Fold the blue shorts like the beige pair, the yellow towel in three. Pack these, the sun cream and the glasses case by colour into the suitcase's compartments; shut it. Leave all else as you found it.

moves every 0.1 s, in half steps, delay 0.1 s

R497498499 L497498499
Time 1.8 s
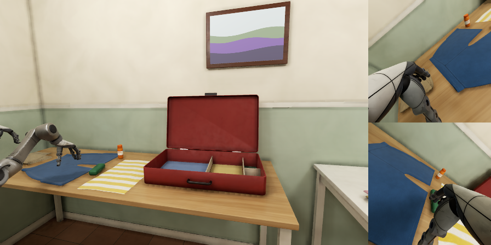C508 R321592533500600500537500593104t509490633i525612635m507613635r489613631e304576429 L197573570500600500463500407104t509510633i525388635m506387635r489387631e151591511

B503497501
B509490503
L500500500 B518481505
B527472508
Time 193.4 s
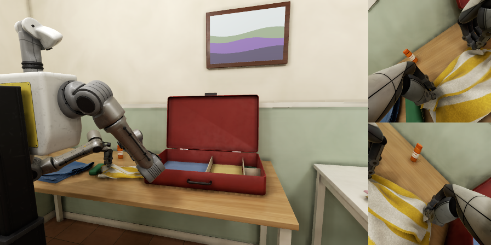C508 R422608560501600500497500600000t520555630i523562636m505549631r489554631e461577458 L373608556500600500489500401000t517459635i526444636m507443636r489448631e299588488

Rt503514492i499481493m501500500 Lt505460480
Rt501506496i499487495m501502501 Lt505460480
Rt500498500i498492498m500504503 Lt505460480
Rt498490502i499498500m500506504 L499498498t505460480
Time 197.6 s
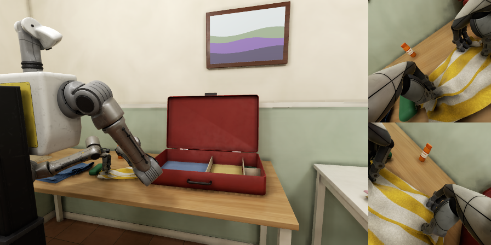C508 R416618558500600502490498600043t514521634i525580635m506580635r489580631e458580454 L372616551500600500492500400000t517458635i527444636m507443636r489448631e298590482

R499502498 Lt505460479
Lt505460479
R499502498 Lt505460479
Lt505460479
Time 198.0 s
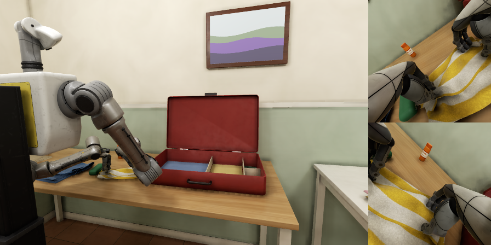C508 R416619558500600502490498600043t514521634i525580635m506580635r489580631e458580454 L372616551500600500492500400000t517458635i527444636m507443636r489448631e298590482

R499502498 Lt505460479
Lt505460479
R500502500 Lt505460479
R500502500 Lt505460479
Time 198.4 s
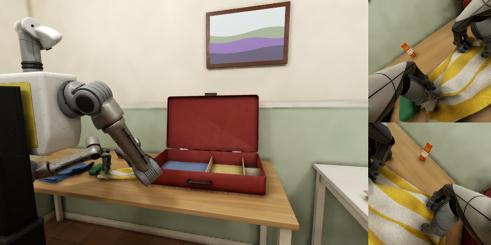C508 R416619558500600502490498600043t514521634i525580635m506580635r489580631e458580454 L372616551500600500492500400000t517458635i527444636m507443636r489448631e298590482

R499502498 Lt505460479
Lt505460479
Lt505460479
Lt505460479
Lt505460479
Rt500502500m500499500r500499500 Lt505460479
Rt501505500i500496500m500495500r500496500 Lt505460479
R499502498t501506500r500495500 Lt505460479
R499504498i500496500m500495500r500495500 Lt505460479
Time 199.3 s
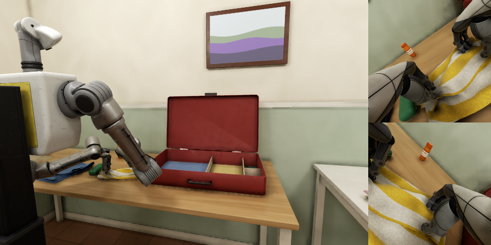C508 R416619558500600502490498599039t514523634i525578635m506577635r489578631e458580454 L372616551500600500492500400000t517458635i527444636m507443636r489448631e298590482

Rt501506500i500496500m500495500r500495500 Lt505460479
Ri500496500m500495500r500495500 Lt505460479
Rt501506500i500496500m500495500r500495500 Lt505460479
R500502500t501507500i500495500m500495500r500495500 Lt505460479
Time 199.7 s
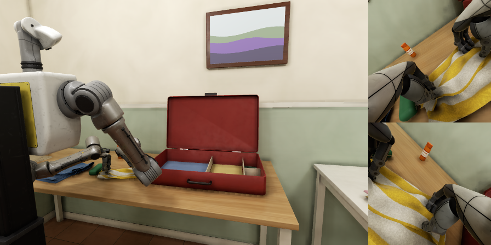C508 R416619558500600502490498600031t514525635i525574635m506572635r489573631e458580454 L372616551500600500492500400000t517458635i527444636m507443636r489448631e298590482

Rt501508499m500495500r500495500 Lt505460479
R499504498t501508499i500495500m500495500r500495500 Lt505460479
Rt501508499i500495500m500495500r500495500 Lt505460479
Ri500495500m500494500r500495500 Lt505460479
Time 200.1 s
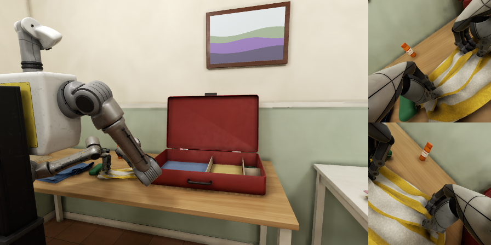C508 R416619558500600502490498599019t515531635i525569636m506565636r489567631e458580454 L372616551500600500492500400000t517458635i527444636m507443636r489448631e298590482

Rt501505500i500494500m500494500r500495500 Lt505460479
Rt501505500i500494500m500494500r500494500 Lt505460479
Rt501505500i500494500m500494500r500494500 Lt505460479
Rt501507499i500493499m500493499r500494500 Lt505460479
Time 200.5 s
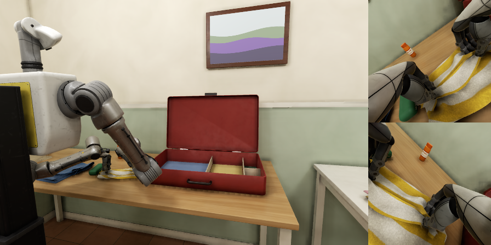C508 R416619558500600502490498599010t516535635i525564636m506559636r489560632e458580454 L372616551500600500492500400000t517458635i527444636m507443636r489448631e298590482

Rt501508499i500492499m500493499r500494499 Lt505460479
Rt501503499i500493499r500494499 Lt505460479
Ri500494499 Lt505460479
Ri499493499m500497499r500497500 Lt505460479
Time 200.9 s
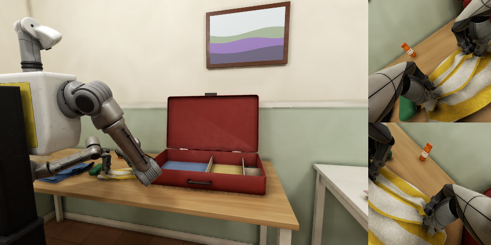C508 R416619558500600502490498599003t516536635i525557636m507554636r489554631e458580454 L372616551500600500492500400000t517458635i527444636m507443636r489448631e298590482

Rt501508498i499497499 Lt505460479
Rt503523493i497490496m499494497 Lt505460479
Rt505536485i496484492m499490495 Lt505460479
R501504497t505541480i495480490m499488493 Lt505460479
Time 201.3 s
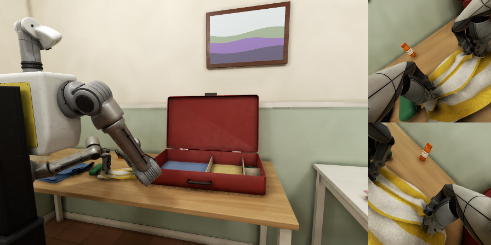C508 R416619558500600502490498599001t516537635i525555635m506553636r489552632e458580454 L372616551500600500492500400000t517458635i527444636m507443636r489448631e298590482

Rt505540480m499487493 Lt505460479
Rt505540480 Lt505460479
Rt505540480 Lt505460479
Rt505540480i494480490m499486492 Lt505460479
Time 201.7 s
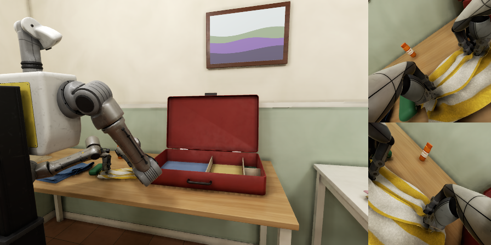C508 R416619558500600502490498600000t517539635i525554635m506554636r489552632e458580454 L372616551500600500492500400000t517458635i527444636m507443636r489448631e298590482

Rt505540480 Lt505460479
Rt505540480 Lt505460479
Rt505540480 Lt505460479
Rt505540480 Lt505460479
Rt505540480 Lt505460479
R499504498t505540480 Lt505460479
Rt505540480 Lt505460479
Rt505540480 Lt505460479
Rt505540480 Lt505460479
Rt505540480 Lt505460479
Rt505540480 Lt505460479
Rt505540480 Lt505460479
Rt505540480 Lt505460479
Rt505540480 Lt505460479
Rt505540480 Lt505460479
Rt505540480 Lt505460479
R500498496t505540480 L500498500t505460479
R500490496t505540480 L500496500t505460479
R499484498498500501500t505540480 L499492498t505460479
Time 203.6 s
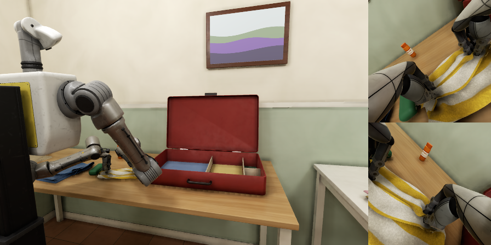C508 R416619558500600502490498600000t517539635i526553635m506554637r489552632e458580454 L372616551500600500492500400000t517458635i527444636m507443636r489448631e298590482

R499478498t505540480 L499490498t505460479
R500476496498500501500t505539480 L499490498t505460479
R499478494498502501500t505539480 L499492498t505460479
R500486491t505539480 Lt505460479
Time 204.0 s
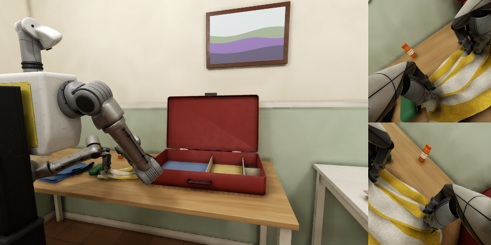C508 R416615558500600501490499600000t517540634i526553635m506554637r489552631e459579455 L372614551500600500492500400000t517458635i527444636m507443636r489448631e298590482

R499492489500504500500t505539480 L498498496t505460479
R503498483499504498500t505539480 Lt505460479
R503500479499504498500t505539480 L499500494t505460479
R504502476500504500500t505539480 L499502494t505460479
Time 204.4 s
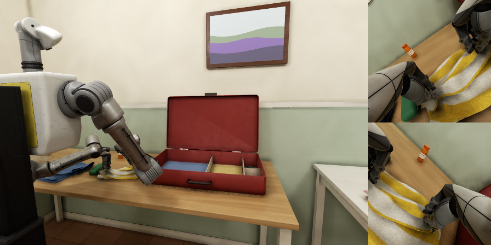C508 R417614556500600500493500600000t517540634i526553635m506554637r489552631e459580454 L372614551500600500492500400000t517458635i527444636m507443636r489448631e298590482

R504502476500504500500t505539480 L498502492t505460479
R503502479500504500500t505539480 L499502494t505460479
R502502481t505539480 L500502496t505460479
R501502488500502500500t505539480 Lt505460479
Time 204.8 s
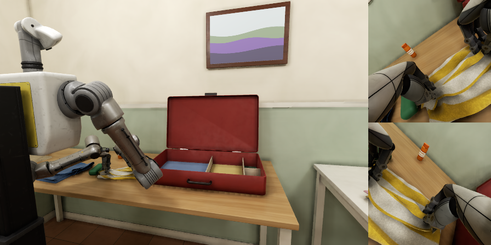C508 R417614552500600500495500600000t517540634i526553635m506554637r489552631e459581449 L372615550500600500492500400000t517458635i527444636m507443636r489448631e298590481

Rt505539480 Lt505460479
Rt505539480 Lt505460479
R499498498t505539480 Lt505460479
Rt505539480 Lt505460479
R499502498t505539480 L498502496t505460479
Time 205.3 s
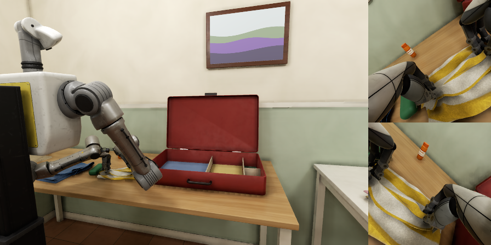C508 R418615550500600500497500600000t517540634i526553635m506554637r489552631e459582448 L372615549500600500492500400000t517458635i527444636m507443636r489448631e298591481

R499506498t505539480 L498506496t505460479
R499512498t505539480 L497510499t505460479
R499514498t505539480 L498512501t505460479
R499514498t505539480 L499512498t505460479
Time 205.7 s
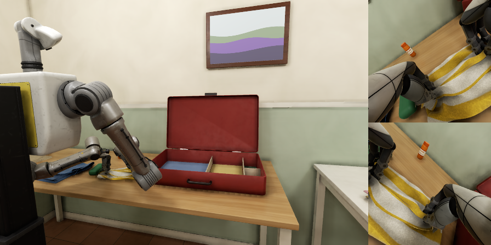C508 R418616550500600500497500600000t517540634i526553635m506554637r489552631e459582448 L372616549500600500492500400000t517458635i527444636m507443636r489448631e298591481

R499510498t505539480 L499510498t505460479
R501506497t505539480 Lt505460479
Rt505539480 Lt505460479
Rt505539480 Lt505460479
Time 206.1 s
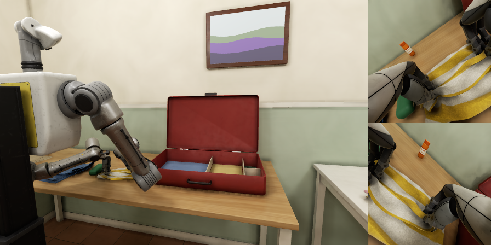C508 R418618550500600500497500600000t517540634i526553635m506554637r489552631e458582447 L372618549500600500492500400000t517458635i527444636m507443636r489448631e297591480

Rt505539480 Lt505460479
Rt505539481 Lt505460479
Rt503530487i496488494m500492495r500505501 Lt504470486i495516493m499508495r500495501
R499500498t500506496i499507500m500511500r499519502 Lt500495496i498496499m500491499r500484501
Rt497485500i499522501m500520500r500527500 Lt497518500i499477501m500476501r500472502
Rt496478500i499524500m499523499r500521499 Lt496523500i499480499m500481500r500481500
Rt496477501i499521499m499518498r500509498 Lt496523501i499481499m499485499r500492498
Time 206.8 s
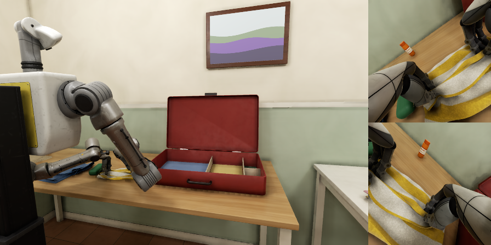C508 R418619550500600500497500600000t517543633i526558635m507560636r488564633e458582447 L372618549500600500492500400002t517457634i526441636m507438636r489437632e297591480

Rt498490500i499509499m500509499r500505499 Lt498510500r500495498
Rt499496500i500503500m500503500 Lt500502500m500497500r500495499
Li500499500
hold
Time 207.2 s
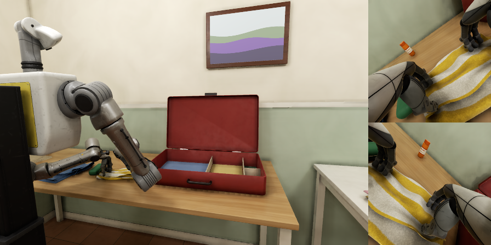C508 R418619550500600500497500600045t514520634i525581635m506581635r489580631e458582447 L372618549500600500492500400046t513481634i525419635m506419635r489421631e297591480

hold
L500498496
R500498496
R500498491t500501500 L499500494
R500498491 L499500494
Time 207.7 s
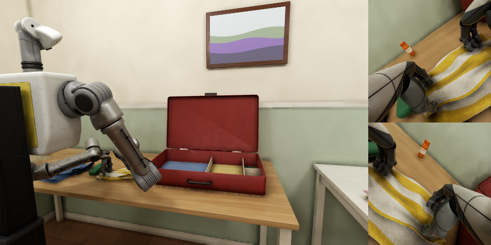C508 R418619549500600500497500600046t513519634i525581635m506581635r489581631e458582447 L372618549500600500492500400045t514480634i525419635m507418636r489418631e297591480

R498498492 L498498492e496498504
R498498492 L499498494
L499498494
R499498494 L499498494
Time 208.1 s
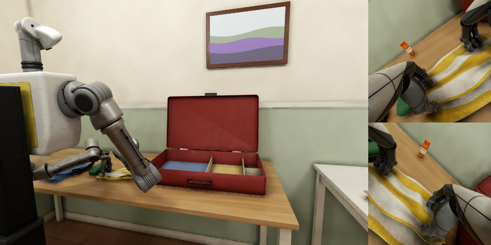C508 R418619548500600500497500600045t514520634i525581635m506581635r489581631e458583445 L372618548500600500492500400045t514480634i525419635m507418636r489418631e296591480

R498498492 L499498494
R500500491 L499500494
R500500491 L499500494
R498498492 L499498494
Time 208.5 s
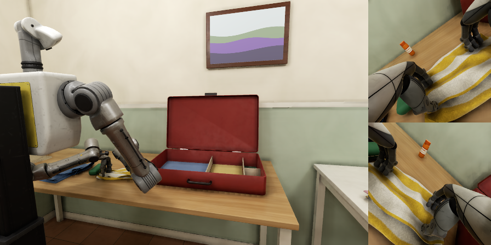C508 R418619547500600500497500600045t514520634i525581635m506581635r489581631e458583444 L372618547500600500492500400045t514480634i525419635m507418636r489418631e296591479

R498498492 L499498494
R499498494 L499498494
R499498494 L499498494
R498498492 L499498494
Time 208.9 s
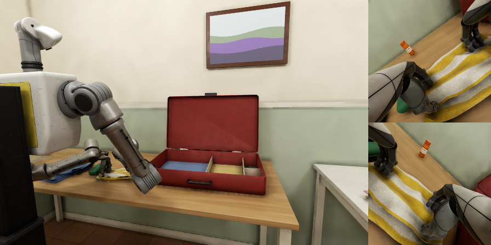C508 R418619546500600500497500600045t514520634i525581635m506581635r489581631e459583443 L372618546500600500492500400045t514480634i525419635m507418636r489418631e296591478

hold
hold
L499498498
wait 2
R499490498 L499490498
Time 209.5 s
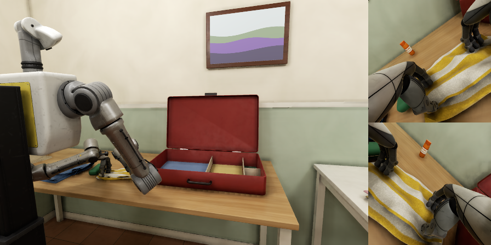C508 R418619545500600500497500600045t514520634i525581635m506581635r489581631e459583442 L372618545500600500492500400045t514480634i525419635m507418636r489418631e296591478

R499480498 L499480498
R499468498 L499470498
R499462498 L499464498
R501458497500502500500 L496458500500502500500
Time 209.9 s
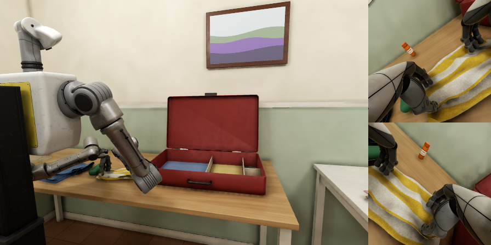C508 R418614545500600500497500600045t514520634i525581635m506581635r489581631e459583443 L372614545500600500492500400045t514480634i525419635m507418636r489418631e297591478

R504458494500506500500e509492513 L487458502500506500500
R506460490499510498500 L479460504500510500500
R507462487499512498500 L476462505500514500500
R507468487498512501500 L476468505500514500500
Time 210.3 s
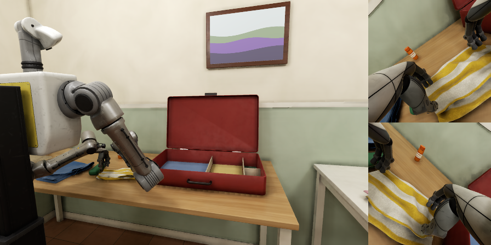C508 R419606543500600500502500600045t514520634i525581635m506581635r489581631e461582445 L369606546500600500487500401045t514480634i525419635m507418636r489418631e296590481

R508474489498510501500 L478476504500512500500e470490520
R505484493500506500500 L486486503500508500500
L494492501
hold
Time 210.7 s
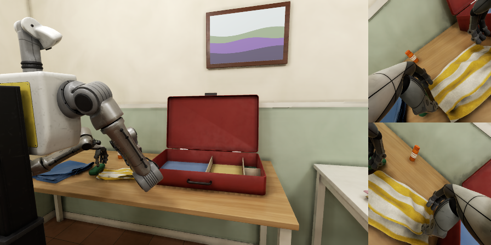C508 R420602542499600500508500600045t514520634i525581635m506581635r489581631e460582445 L366602547500600500480500402045t514480634i525419635m507418636r489418631e291589484

hold
R497496490500496500500t500499500i500501500m500501500r500502500 L500492500500506500500r500499500
R493492481500490500500t499495500i500505500m500505500r500505500 L501484502500512500500t499503499i500496500m500497499r500496500
R490488476500486500500t499492500i500508500m500508500r500509500 L502478504500516500500t499507499i500493500m500493499r500493500
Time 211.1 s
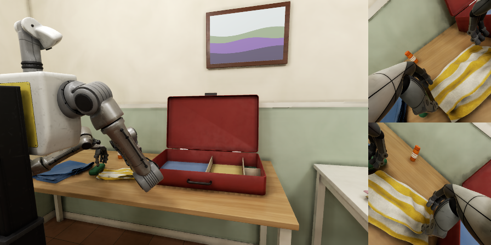C508 R420602541500600500506500600046t514520634i525582635m506582635r489582631e460582445 L366601547500600500477500403045t514480634i525419635m507418636r489418631e290588485

R489486474499484498500t498490500i500510500m500510500r500510500 L503476505500518500500t498510500i500490500m500490500r500490500
R488486472500482500500t499492500i500508500m500508500r500508500 L504472507500520500500t499509500i500491500m500491500r500491500
R489486470500480500500i500504500 L504468509500524500500
R486484467500478500500 L506468508500526500500
